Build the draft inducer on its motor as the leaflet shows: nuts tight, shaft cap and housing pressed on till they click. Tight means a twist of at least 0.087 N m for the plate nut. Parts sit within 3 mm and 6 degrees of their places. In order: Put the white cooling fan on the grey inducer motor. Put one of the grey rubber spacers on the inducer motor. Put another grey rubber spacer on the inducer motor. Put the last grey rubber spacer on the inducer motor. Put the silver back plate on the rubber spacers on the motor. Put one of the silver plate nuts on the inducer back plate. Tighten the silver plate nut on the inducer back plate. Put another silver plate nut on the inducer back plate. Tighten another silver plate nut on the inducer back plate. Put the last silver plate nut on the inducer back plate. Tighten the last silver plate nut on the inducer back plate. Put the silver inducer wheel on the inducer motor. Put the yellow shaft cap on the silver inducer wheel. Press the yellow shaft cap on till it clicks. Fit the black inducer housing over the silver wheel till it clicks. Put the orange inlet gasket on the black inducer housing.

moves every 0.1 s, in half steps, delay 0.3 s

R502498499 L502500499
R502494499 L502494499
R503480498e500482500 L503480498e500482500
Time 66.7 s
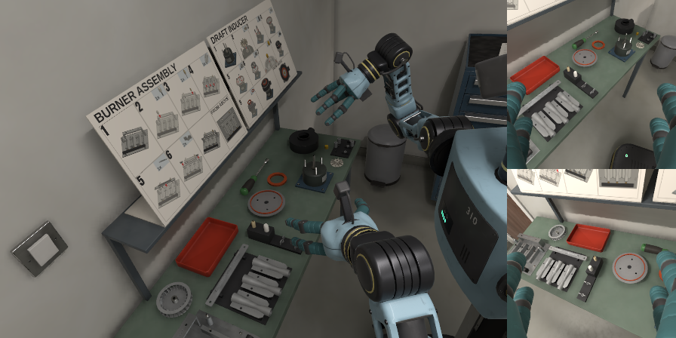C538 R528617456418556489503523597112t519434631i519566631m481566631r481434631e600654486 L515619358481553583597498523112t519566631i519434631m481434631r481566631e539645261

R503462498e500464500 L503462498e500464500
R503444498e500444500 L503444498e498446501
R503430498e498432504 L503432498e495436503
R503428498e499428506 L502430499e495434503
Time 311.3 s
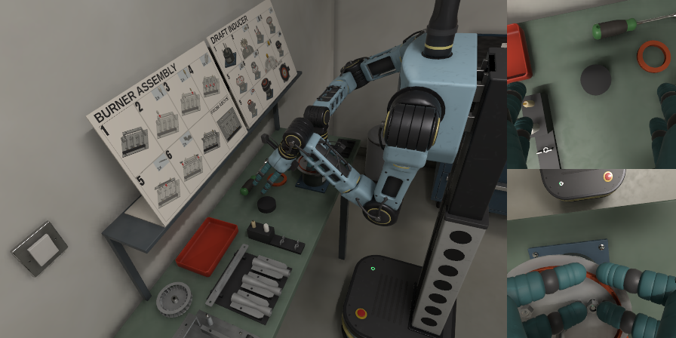C538 R533699490506600496451500413006t519489609i519511609m481512609r481488609e576640554 L490674462462587533565500576112t519566631i519434631m481434631r481566632e564676419

hold
R502500499500506500500t500505500i500495500m500495500r500505500
R500500497500516500500
R496500491501550502500t500505500i500495500m500495500
R492500489501590502500t500504500i500496500m500501500r500505500
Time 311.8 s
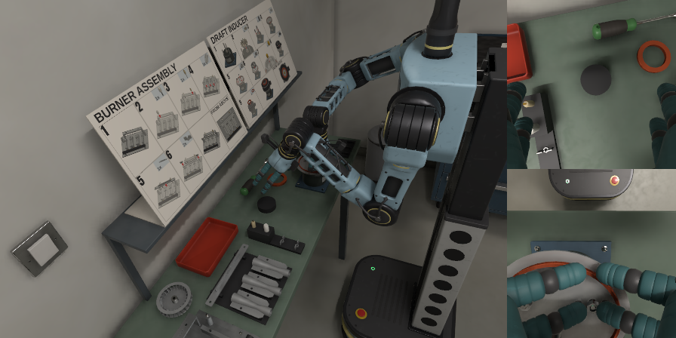C538 R533699491507600497455500411006t519489609i519511609m481512609r481488609e575640553 L490674462462587533565500576112t519566631i519434631m481434631r481566632e564676419

R488502486498624501500t500501499i500498498m500497498r500502498
R484502487498644501500t500502497i500496496m500495496r500505496e514530488
R479502490498652501500t500502497m500493496e514530488
R477502494500656500500t500504497i500494496m500491495r500507496
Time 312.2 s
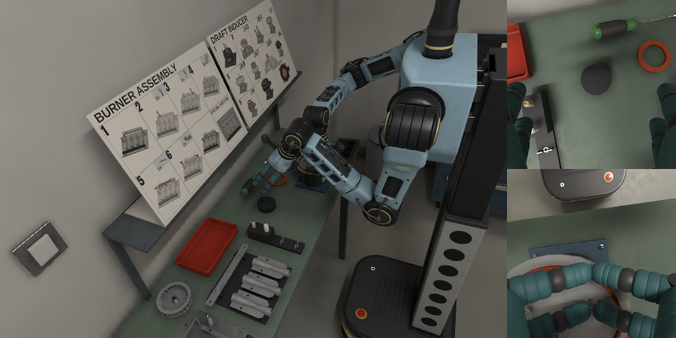C538 R533699489506600495432501427000t519494610i519507610m481509610r481492609e576642552 L490674461462587533565500576112t519566631i519434631m481434631r481566632e564676419

R477500502500656500500t500504498i500494496r500507495
R477500506500656500500t500505498i500493496m500491495r500508495
R481502511500656503500t500505497i500493495m500490493r500509494
R484502516500650503500i500492495r500509493
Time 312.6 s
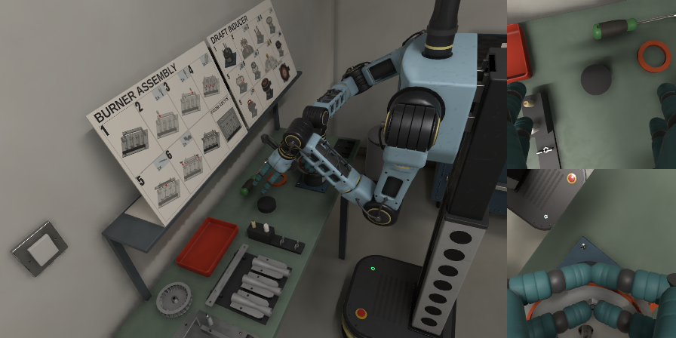C538 R529699488500600492400500499000t519494608i519506608m481509609r481492609e578647550 L490674461462587533565500576112t519566631i519434631m481434631r481566632e564676419

R492502513500610503500t500505496i500491494m500489492r500510492
R499502508500566500500
Rt500506496i500491493m500488491r500511492
Rt500506495i500490492m500487490r500512491
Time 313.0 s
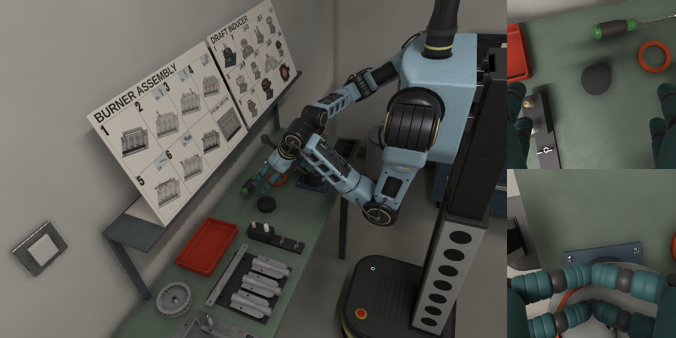C538 R525699489495600494431500572000t519495608i519506608m481509610r481492609e581653547 L490674461462587533565500576112t519566631i519434631m481434631r481566632e564676419

Rr500512490
hold
R506502501501500502500
R506502501501496502500t500503497i500493495m500490493r500508493
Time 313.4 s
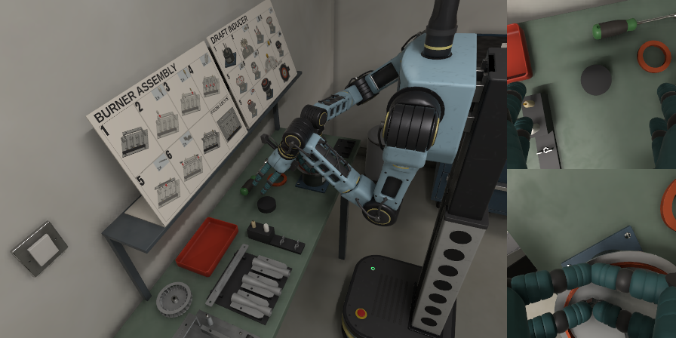C538 R524699490494600496446501584000t519495608i519505608m481509610r481492609e581653546 L490674461462587533565500576112t519566631i519434631m481434631r481566632e564676419

R506502498501486502500t500498499i500500498m500497497r500502497e499492508
R511502495500450500500t500494501i500505501m500502499r500497500
R516502491500410500500i500506501m500503500r500496500
R521500488498376501500t500496501m500503500r500495500
R524500488498358501500r500497500
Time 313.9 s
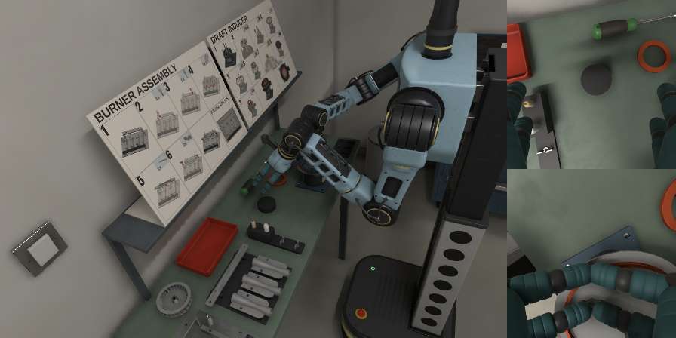C538 R524699490494600496442500582000t519493608i519506608m481509609r481492609e581652547 L490674461462587533565500576112t519566631i519434631m481434631r481566632e564676419

R526500492499350498500m500502500r500499500
R527500496499348498500m500502501e481462518
R526500502499346498500m500501501
R525498507500346500500m500500501
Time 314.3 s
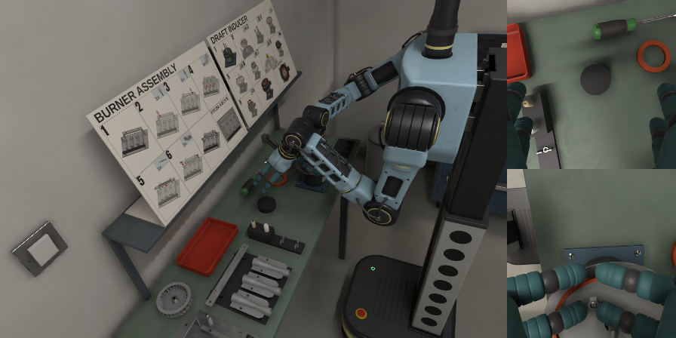C538 R528699488497600493405499531006t519489609i519511609m481512609r481488609e579648550 L490674462462587533565500576112t519566631i519434631m481434631r481566632e564676419

R522498514500346500500m500499500
R520498515500354500500
R514500512500392497500
R509498509500436497500
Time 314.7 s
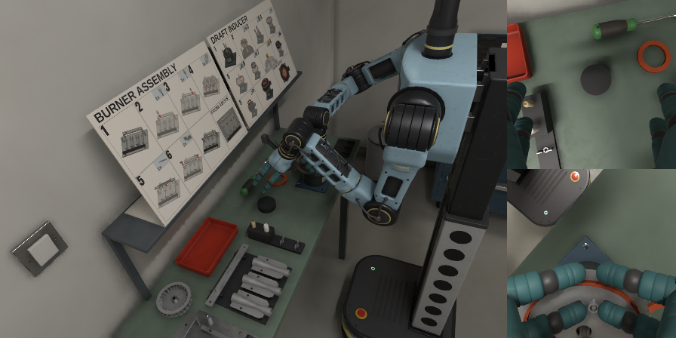C538 R531699488503600493413500451007t519488609i519511609m481513609r481488609e577642553 L490674462462587533565500576112t519566631i519434631m481434631r481566632e564676419

hold
R503498500500492500500
hold
hold
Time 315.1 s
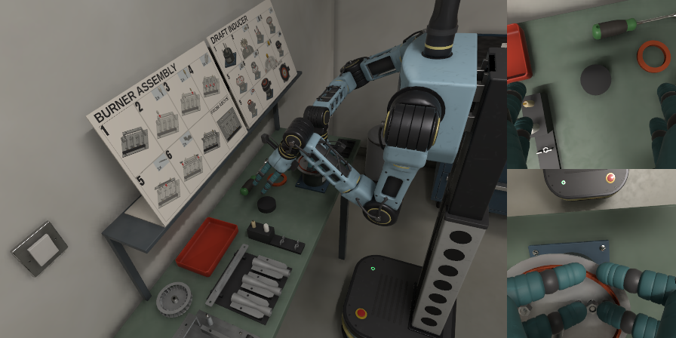C538 R533699490507600496453500412007t519488609i519511609m481512609r481488609e575640554 L490674462462587533565500576112t519566631i519434631m481434631r481566632e564676419

R502500499500504500500t500505500i500495500m500495500r500505500
R500500497500514500500
R497500492500550500500t500505500i500495500m500495500r500505500
R492500489500590500500t500504500i500495500m500501500
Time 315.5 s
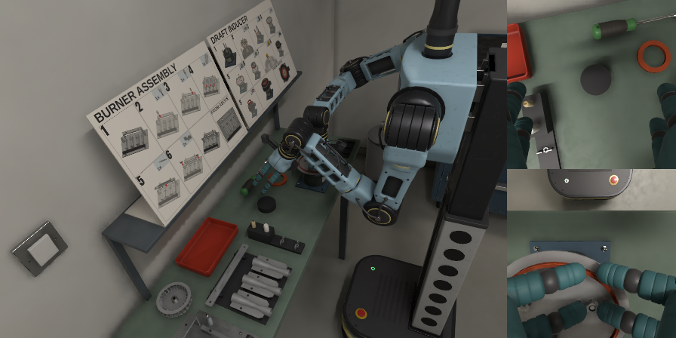C538 R533699490507600496454500411006t519489609i519511609m481511609r481489609e575640554 L490674462462587533565500576112t519566631i519434631m481434631r481566632e564676419

R488502486500624500500t500502499i500497498m500497498r500503498e509524489
R484502487500644500500t500502497i500495496m500494496r500505496e511528488
R479502490500652500500t500504497i500494495m500492496r500506496
R477502494500656500500t500504497i500494495m500491495r500507495
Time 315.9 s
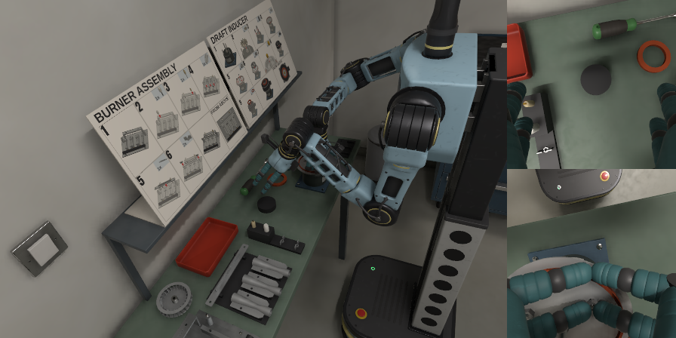C538 R532699489505600494425500433000t519494610i519507610m481510609r481492609e576642553 L490674461462587533565500576112t519566631i519434631m481434631r481566632e564676419

R477500502498656501500i500494495
R479502508500656503500t500504497i500493495m500490494r500508494
R481502511500656503500r500509494
R486502515501650502500t500505497i500492494m500489493r500509493e517532483
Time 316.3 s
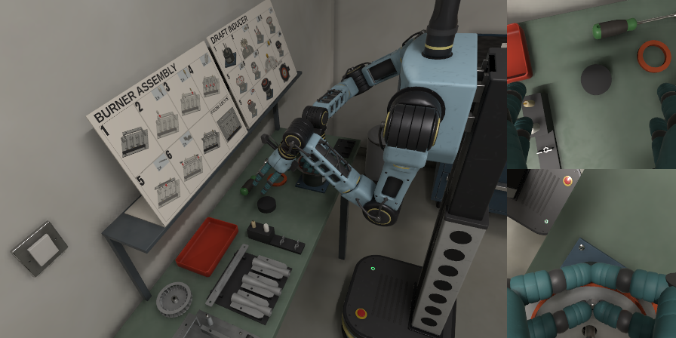C538 R528699488500600493400501509000t519494608i519506609m481509610r481492609e578647550 L490674461462587533565500576112t519566631i519434631m481434631r481566632e564676419

R492502513500612500500t500505496m500489492r500510492
Ri500491493m500488491
Rt500506496r500511492
Rt500506496i500490492m500487491r500512491
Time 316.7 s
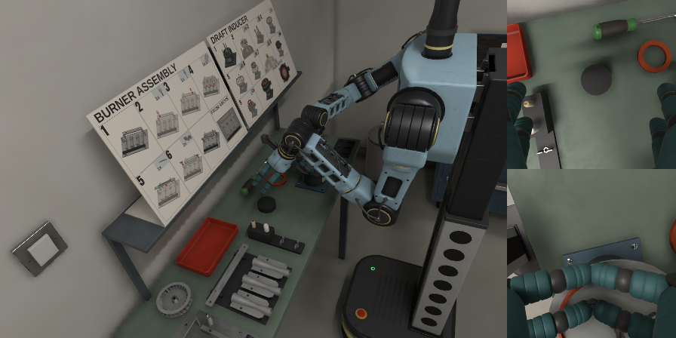C538 R525699489494600495436500577000t519495608i519505608m481509610r481492609e580652547 L490674461462587533565500576112t519566631i519434631m481434631r481566632e564676419

Rm500487490
Rt500506495r500512490
R506502501
R506502501500498503500t500503497i500493494m500490492r500508493
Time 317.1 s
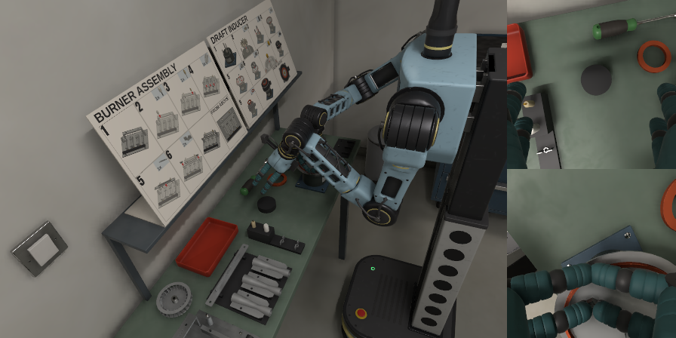C538 R524699490494600496445500584000t519495608i519505608m481509610r481493609e581652547 L490674461462587533565500576112t519566631i519434631m481434631r481566632e564676419

R507502500500486503500t500498500i500500498m500497497r500502497
R511502495500450500500t500494501i500506500m500502499r500497499
R518502490500410500500i500506501m500503500r500496500
R521500488500376500500t500496501m500503500r500495500
R524500488500358500500r500497501
R523500491500350500500e482462520
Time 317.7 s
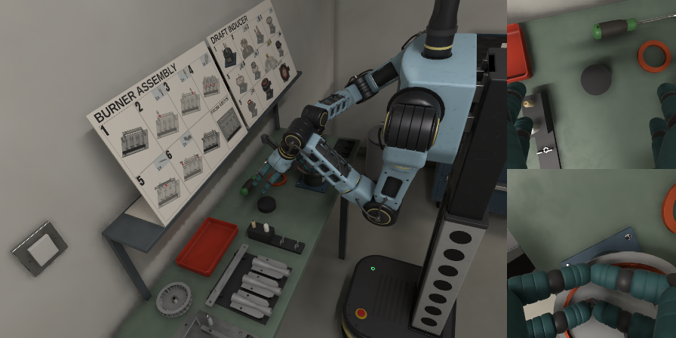C538 R525699490494600495435500576000t519491608i519508608m481510609r481492608e580651548 L490674461462587533565500576112t519566631i519434631m481434631r481566632e564676419

R525500497499348498500
R526500502499346498500m500501501
R526498509499346498500m500500501
R524498513499346498500
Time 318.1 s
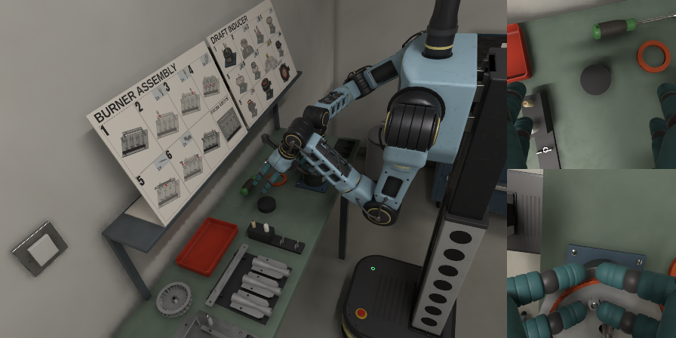C538 R529699488499600493401499511006t519489609i519511609m481512608r481488609e578646551 L490674462462587533565500576112t519566631i519434631m481434631r481566632e564676419

R520498515500354500500
R514500512500392500500
hold
R504498502502474499500
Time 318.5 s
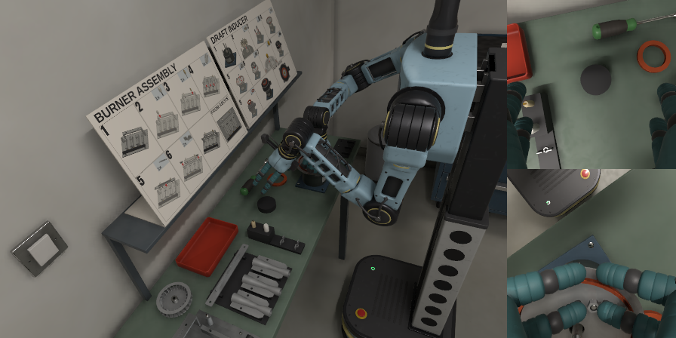C538 R532699489505600494425500434006t519489609i519511609m481512609r481488609e576641553 L490674462462587533565500576112t519566631i519434631m481434631r481566632e564676419

hold
hold
hold
R502500499500504500500t500505500i500495500m500495500r500505500
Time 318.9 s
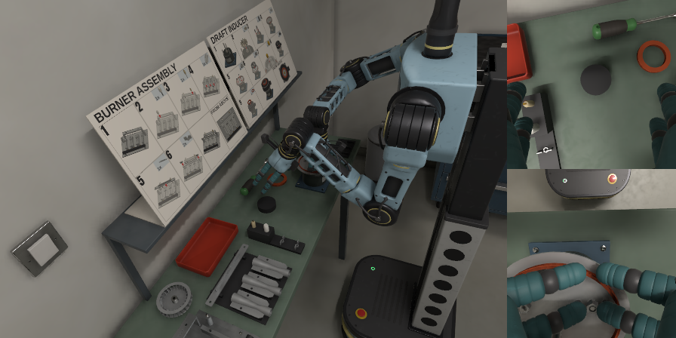C538 R533699490507600496454500411006t519489609i519511609m481512609r481488609e575640554 L490674462462587533565500576112t519566631i519434631m481434631r481566632e564676419

R500500497500514500500
R495500493500550500500t500505500i500495500m500495500r500505500
R492500489500590500500m500499500r500501500e507516495
R486502488498624501500t500502499i500497498m500496498r500504498e510522493
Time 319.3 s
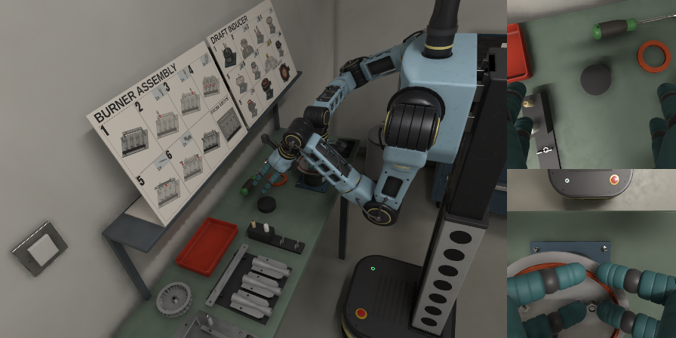C538 R534699490507600497454500411003t519491609i519510609m481510610r481490609e575640553 L490674462462587533565500576112t519566631i519434631m481434631r481566632e564676419

R482502488498644501500t500503497i500495496m500494495r500505496
R480502492498652501500t500504497i500494496m500493495r500506496
R476502497500656500500i500494496m500492495r500507495
R478500503500656500500i500494496m500491495
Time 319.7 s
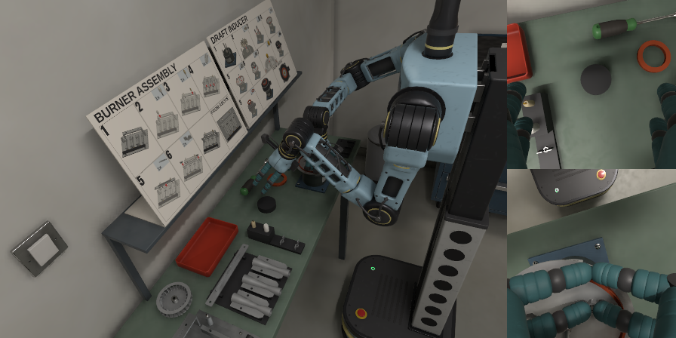C538 R532699488505600494419500441000t519494609i519507609m481509610r481492609e576643552 L490674461462587533565500576112t519566631i519434631m481434631r481566632e564676419

R479500508498656501500t500504497i500494495m500491494r500508494
R482500513500656503500i500493495m500490493
R484502516500650503500r500509494e519532485
R492502513501610502500t500505496i500492494m500489492r500510493
